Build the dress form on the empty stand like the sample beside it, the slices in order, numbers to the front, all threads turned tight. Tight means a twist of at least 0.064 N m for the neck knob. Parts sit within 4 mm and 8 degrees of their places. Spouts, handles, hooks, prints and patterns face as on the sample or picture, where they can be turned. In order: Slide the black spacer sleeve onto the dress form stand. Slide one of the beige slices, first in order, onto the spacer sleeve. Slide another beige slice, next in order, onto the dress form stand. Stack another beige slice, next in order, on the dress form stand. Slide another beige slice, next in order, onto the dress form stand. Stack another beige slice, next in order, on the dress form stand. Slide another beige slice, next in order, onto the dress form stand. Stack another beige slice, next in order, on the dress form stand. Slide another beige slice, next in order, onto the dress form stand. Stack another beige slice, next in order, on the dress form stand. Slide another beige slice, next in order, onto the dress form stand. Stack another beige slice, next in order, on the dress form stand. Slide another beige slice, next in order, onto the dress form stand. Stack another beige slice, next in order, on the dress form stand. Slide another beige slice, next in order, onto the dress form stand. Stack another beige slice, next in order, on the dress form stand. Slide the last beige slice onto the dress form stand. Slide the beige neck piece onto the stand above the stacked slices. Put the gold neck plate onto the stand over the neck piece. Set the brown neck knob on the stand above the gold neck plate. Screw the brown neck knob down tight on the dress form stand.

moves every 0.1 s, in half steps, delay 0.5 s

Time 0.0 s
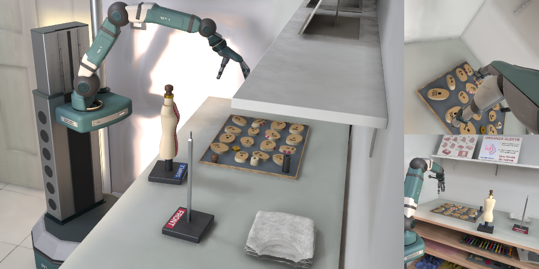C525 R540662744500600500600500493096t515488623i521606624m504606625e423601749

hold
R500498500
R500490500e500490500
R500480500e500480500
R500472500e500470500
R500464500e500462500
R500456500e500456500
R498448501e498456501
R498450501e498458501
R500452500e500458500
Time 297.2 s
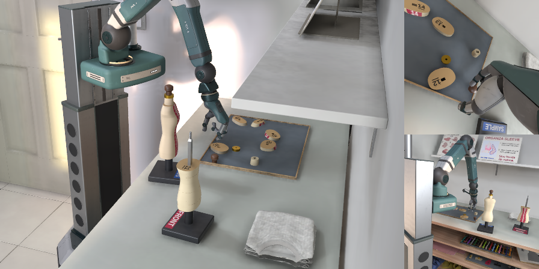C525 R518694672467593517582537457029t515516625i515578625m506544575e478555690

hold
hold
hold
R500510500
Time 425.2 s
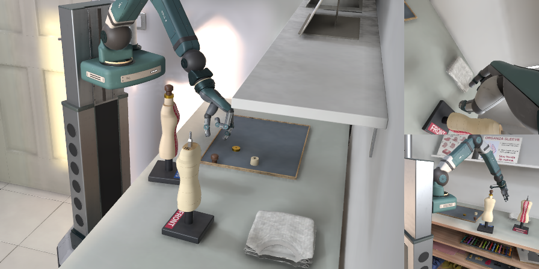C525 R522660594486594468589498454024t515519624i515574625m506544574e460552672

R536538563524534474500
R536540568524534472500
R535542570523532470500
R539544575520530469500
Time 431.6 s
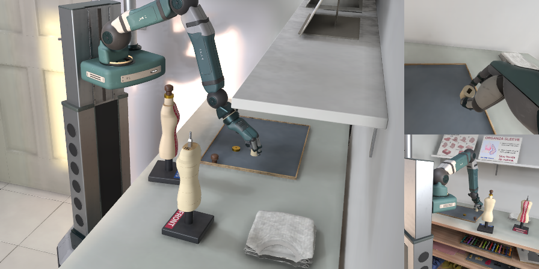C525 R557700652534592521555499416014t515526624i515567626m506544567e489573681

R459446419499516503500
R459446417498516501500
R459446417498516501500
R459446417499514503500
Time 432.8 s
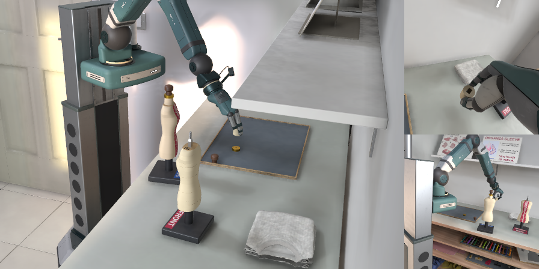C525 R535660607537592509527498404014t515526624i515567626m506544567e462551675

R457446418498512501500
R457450418498512501500
R456454416500512500500
R455462412500512500500
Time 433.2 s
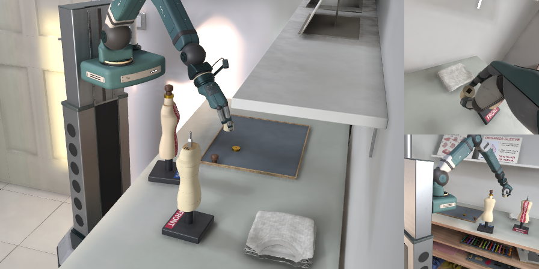C525 R527649590537593505517498402014t515526624i515567626m506544567e457550673

R453470415498512501500
R457482424498510501500t501506499i500492498m500500499
R464492437500508500500
R473498455500506500500
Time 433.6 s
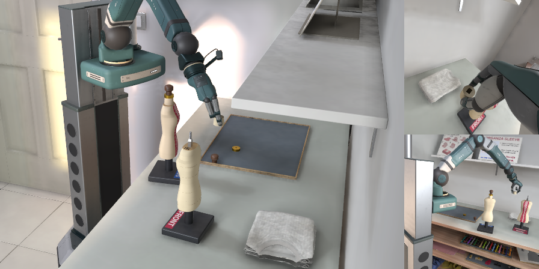C525 R517636570537593501507498400014t515526624i515567626m506544567e452552667

R483502470500504500500
R489502487
R494500496497502499500
hold
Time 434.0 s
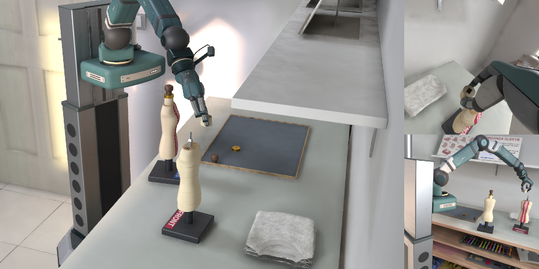C525 R508630553536593498499498400014t515526624i515566626m506544567e450558659

hold
R488500509
R478502517500502500500
R477504517502504499500
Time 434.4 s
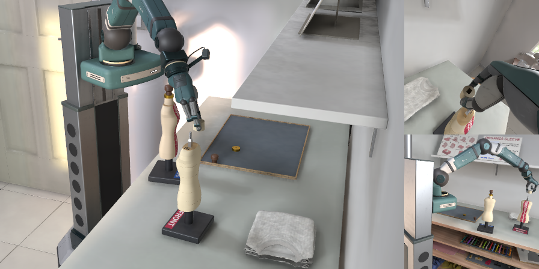C525 R505631548536593497497498400014t515526624i515566626m507544567e450561657

R480508514
R489516506
R496520501
R498520501
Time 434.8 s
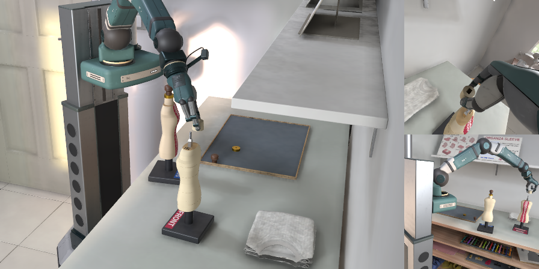C525 R503631549536593496496497400014t515526624i515566626m507544567e448558659

R500514500
R500508500
hold
hold
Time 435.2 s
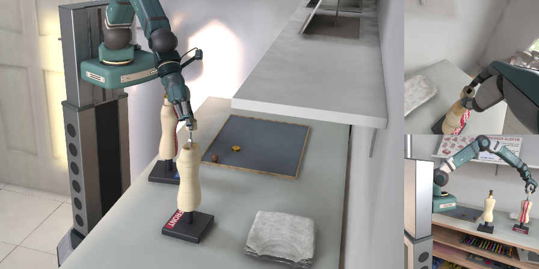C525 R500633551537593496494498400014t515526624i515566626m507544567e447557659

hold
R498506501
R497514503499502498500
R497520503
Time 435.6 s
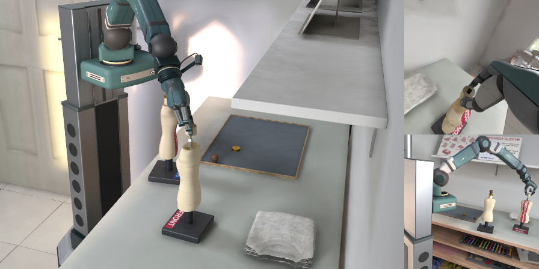C525 R500636551536593496494498400014t515526624i515566626m507544567e448557659

R498520501
R500520500
R500520500
R500520500
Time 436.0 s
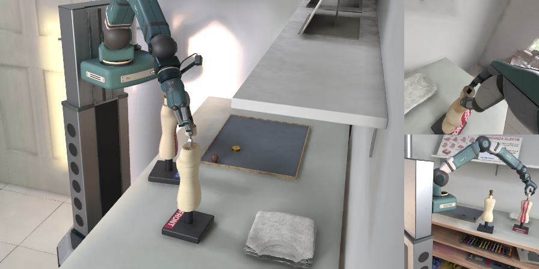C525 R499636551536593496494498400014t515526624i515566626m507544567e448558659

R500520500
R500518500
R500512500t500505499i501495499
R500506500t500502500i500498500
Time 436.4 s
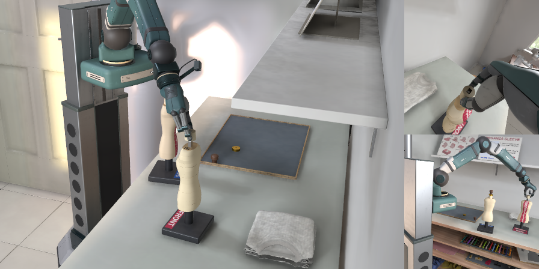C525 R499641552537593495493498400014t515526624i515566626m507544567e448558658

Rt500499500i500501500
Rt500497500i500503500
Rt500495500i500505500
Rt500494500i500507500m500500502
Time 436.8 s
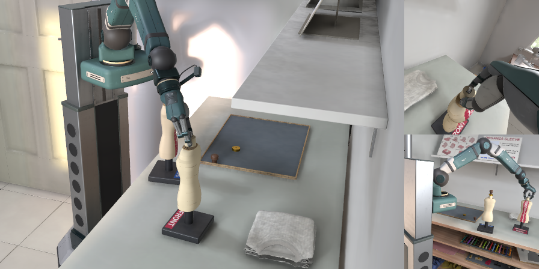C525 R499645552537593495493498400014t515526624i515566626m507544567e448560657

Rt500497500i500505500
Rm500500506
Rt500501500i500500499m500500506
hold
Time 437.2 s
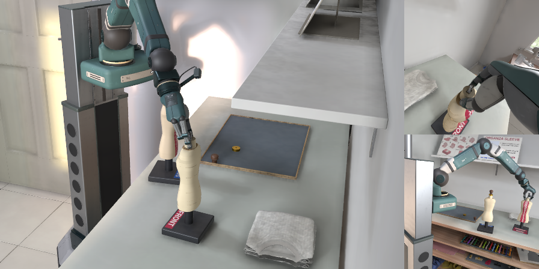C525 R499645552537593495493498400018t515523625i515568626m507544567e448560657

hold
hold
hold
Rt500497500i500505501
